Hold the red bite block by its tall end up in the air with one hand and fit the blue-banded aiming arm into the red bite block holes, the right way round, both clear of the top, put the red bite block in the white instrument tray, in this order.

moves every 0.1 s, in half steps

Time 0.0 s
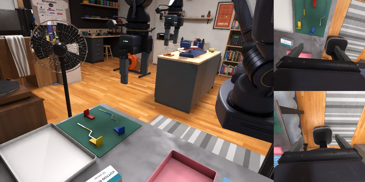C523 R540528458500600500553500585110e619457482 L497546371499600500552500585110e570455355

R504502500500500500460 L504500500500500500460
R493508491500494504460 L497506505501500503460
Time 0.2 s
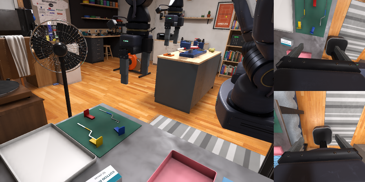C523 R540528457500600500552500585110e619457482 L497546371499600500552500585110e570455355

R479520476500488512460 L486514508505500508460
R460532457501478522500 L472524511509500512460
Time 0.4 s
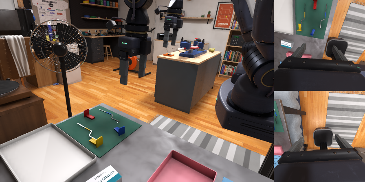C523 R537531454494600500547502588110e618458481 L494548372496600502552500585086e569456355

R445542441501470529500 L460534516512500519460
R436546429501466533500 L452540518514500523460
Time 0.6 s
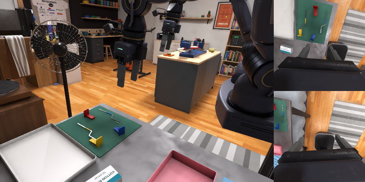C523 R530536446483599500535506593103e615458479 L489552373488599507552500585057e567456355

R433548425500464535500 L451540519513498524468
R433546425500464535460 L449540518515498525500
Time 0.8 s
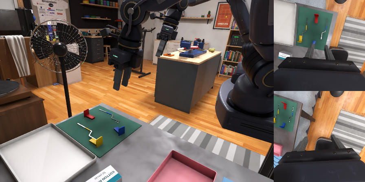C523 R522541438471596497521510597074e611460477 L483556375479597512552500586032e565458355

R435546426500464535460 L451540519515500525500
R433546425500464535460 L451544519515500525500
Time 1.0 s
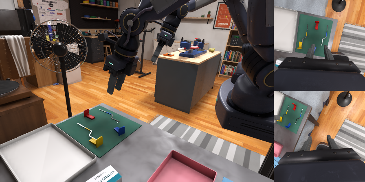C523 R515546429460591492507511599045e607462474 L478561377470594518552500586032e562459355

R434546423500464535463 L451544519515500525500
R434546423500464535500 L452544518515500525500
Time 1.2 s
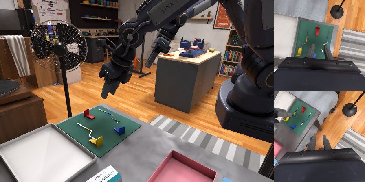C523 R507551421451586486492511599017e602465471 L472566378462590523552500586032e558462354

R434546423499464537500 L454546519515500525500
R435544421501464538500 L456546518515500525500
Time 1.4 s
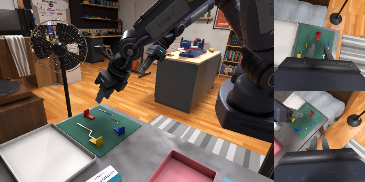C523 R500556412442579479477510597016e596469467 L466571380454584528552500586032e553466352

R437544422502464536500 L462544517514498523500
R445538429500466531500 L471538513512498519500
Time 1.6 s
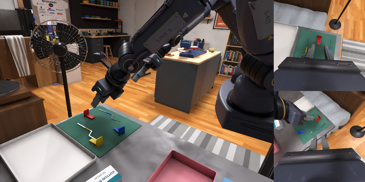C523 R493560403437572471464505593016e591475462 L462576381447579532551500586032e549471348

R456532445501474526500 L478530513509500517500
R468524460501480522500 L484520511506500513500
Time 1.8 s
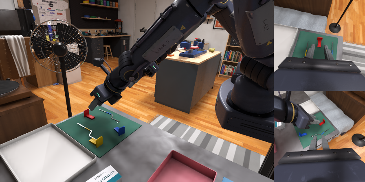C523 R488564397434566465455502589016e586480459 L460579381443575534551500586032e546476343

R482514475501488514500 L490512508505500508500
R493506491500494507500 L498506508
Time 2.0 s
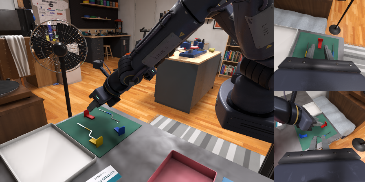C523 R486565395433564463451500587016e585483457 L459580381441573535551500586032e545479341

R502502497
R503500502499500502500
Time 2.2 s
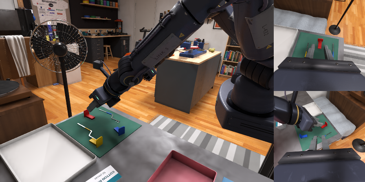C523 R486565395432563462451500587016e584484457 L459580381441573535551500586032e545479340

hold
hold
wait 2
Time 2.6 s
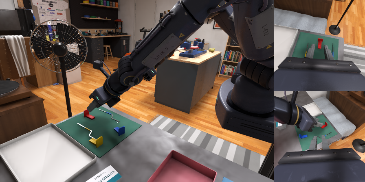C523 R486565395432563462451500587016e584484457 L459580381441573535551500586032e545479340

R509500501 L504502509
L505502510
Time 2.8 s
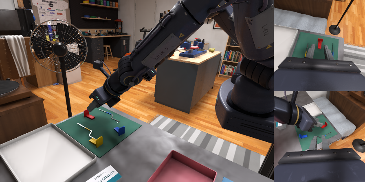C523 R486565395432563462451500587016e584483457 L459580382441573535551500586032e544479340

hold
R506502501
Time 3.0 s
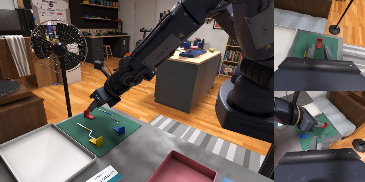C523 R486565395432563462451500587016e584483456 L459580382441573535551500586032e544479340

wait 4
L503500507
hold
hold
hold
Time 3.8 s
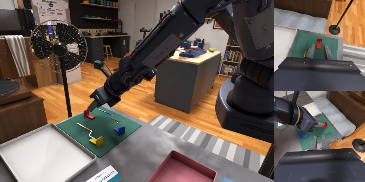C523 R486565395432563462451500587016e584483456 L459580382441573535551500586032e544479341

L498516508
L493532512500502500500
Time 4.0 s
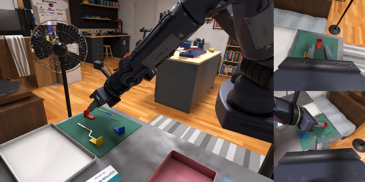C523 R486565395432563462451500587016e584483456 L458581382441573535551500586032e544480341

L489544514498504499500
L487544513498504499500
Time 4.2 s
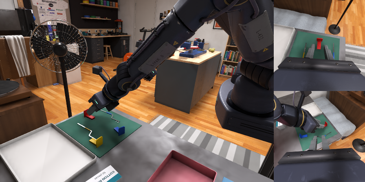C523 R486565395432563462451500587016e584483456 L457586383442573535552500585032e540484340

L493536512
L498522508
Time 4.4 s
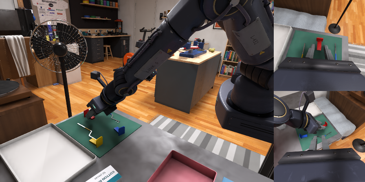C523 R486565395432563462451500587016e584483456 L456590384443574536553500585032e538487340

L500512507
L501508505
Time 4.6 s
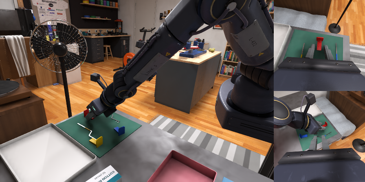C523 R486565395432563462451500587016e584483456 L455592385443574536553500585032e537489340

hold
hold
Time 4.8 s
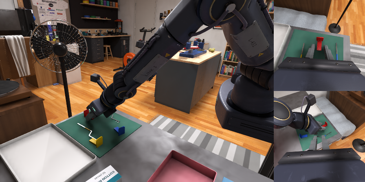C523 R486565395432563462451500587016e584483456 L455592385442573536553500585032e537489340

hold
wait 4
L502500504499500502468
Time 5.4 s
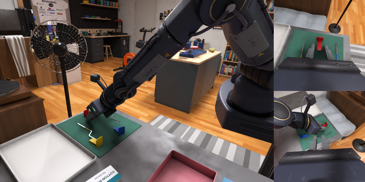C523 R486565395432563462451500587016e584483456 L455592384442573536553500585032e537489340

hold
hold
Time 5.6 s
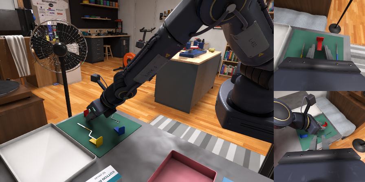C523 R486565395432563462451500587016e584483456 L455592384442573536553500585023e537489340

hold
hold
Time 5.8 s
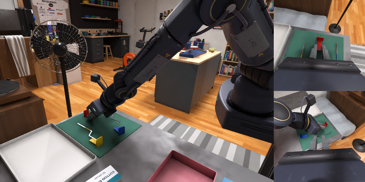C523 R486565395432563462451500587016e584483456 L455592384442573536553501585015e537489340

hold
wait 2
R502504497500498500500 L504482505500506500500
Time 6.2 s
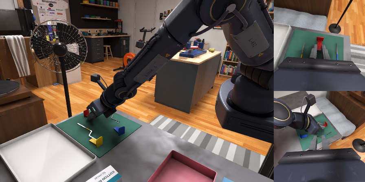C523 R486565395432563462451500587016e584483456 L455592384442573536553500585015e537489340

R497508489500496500500 L507462504500512500500
R492512481499494502500 L520442494500522500500
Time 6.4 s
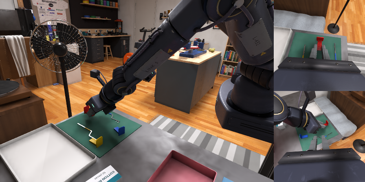C523 R485566393433563461450500586016e583485458 L456586384444573539558500581015e539487339

R488514474501492503500 L539434482500530500500
R485510470501490503500 L565452469500530500500
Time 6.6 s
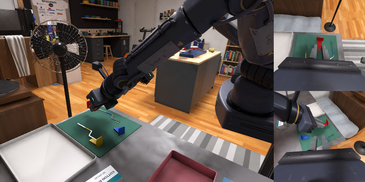C523 R483567390434563459447500585016e581489458 L461579381449573545567501574015e545484333

R486510468500488500500 L583478466500528500500
R488508474500490500500 L585490474500526500500
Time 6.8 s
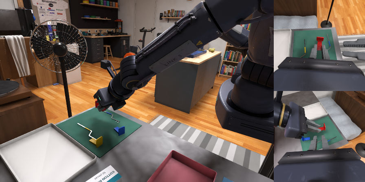C523 R481568387436563456443500582016e578495460 L470578377454573550574501567015e552483325

R491506480499492502500 L578492486500524500500
R498502485499494502500 L556494496501516498500
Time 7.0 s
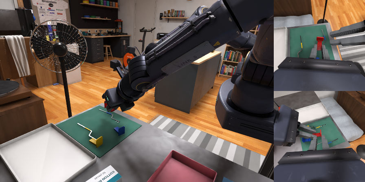C523 R479569385437563454441500581016e576499461 L478577376458574553579501561015e558483320

R501502494 L532498501501508498500
R502498497 L515500502
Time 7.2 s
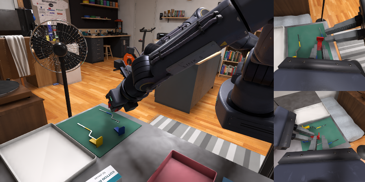C523 R479569384438563454441500580016e575501461 L480577376460574554580500560015e560483319

hold
hold
R507500500
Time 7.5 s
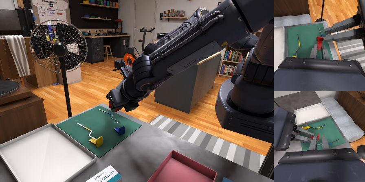C523 R479569384438563454441500580016e575501461 L480577376460574554580500560015e561483319

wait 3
R507498500
hold
hold
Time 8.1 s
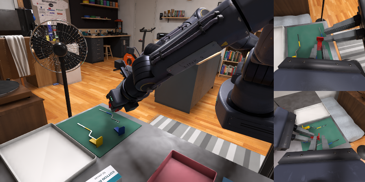C523 R479569384438563454441500580016e575501461 L480577376460574554580500560015e561483319

hold
R496508491497500501500
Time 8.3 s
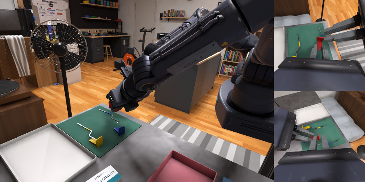C523 R479569384437563454441500580016e575501461 L480577376460574554580500560015e561483319

R485518482
R484520484
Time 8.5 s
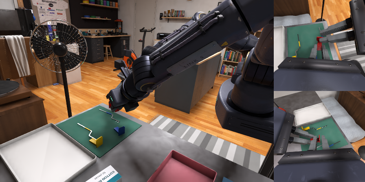C523 R476572381438563453441501580016e573505460 L480577376460574554580500560015e561483319

R493514489
R500506496
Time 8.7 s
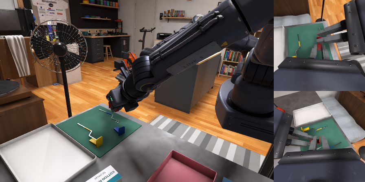C523 R475573380438563453441501580016e573508458 L480577376460574554580500560015e561483319

hold
hold
R507498500499500502484
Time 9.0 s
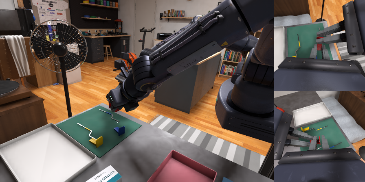C523 R475573380438563453441501580016e572509458 L480577376460574554580500560015e561483319

hold
hold
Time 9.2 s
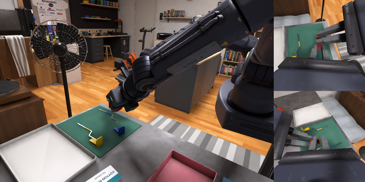C523 R475573380438562453441501580010e572509458 L480577376460574554580500560015e561483319

R508496502500500500500
hold
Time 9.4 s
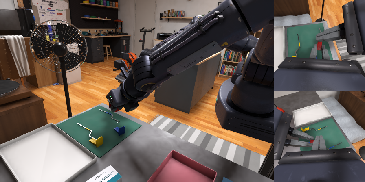C523 R475573380438563453441501580001e572509458 L480577376460574555580500560015e561483319

hold
hold
L502500504501500503511
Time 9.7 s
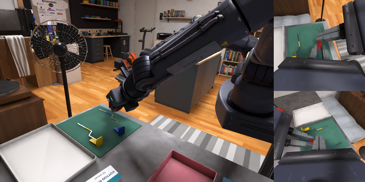C523 R475573380438563453441501581001e572509458 L480577376460574555580500560015e561483319

hold
hold
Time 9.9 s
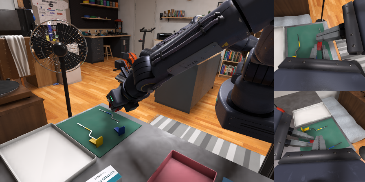C523 R475573380438563453441501581001e572509458 L480577376459573555580500560015e561483318

hold
hold
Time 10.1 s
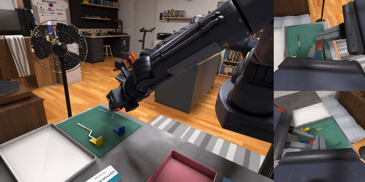C523 R475573380438563453441501580001e572509458 L480577376459573555580500560026e561483318

R507498500 L503500502
L504498500
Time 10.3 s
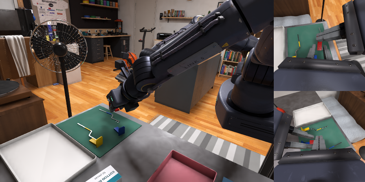C523 R474573380438563453441501581001e572509458 L480577376459573555580500560026e561483318

L505494499
L505494499
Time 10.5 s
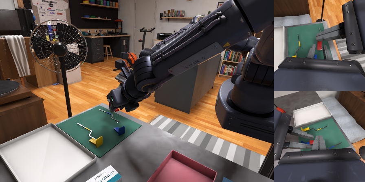C523 R474573380438563453441501580001e572509458 L481576375459573555580500560026e562483318

hold
L502498504
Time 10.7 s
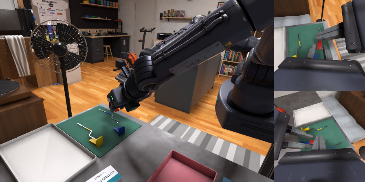C523 R475573380438563453441501580001e572509458 L481576375459573555580500560026e562483318

hold
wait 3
L502498501
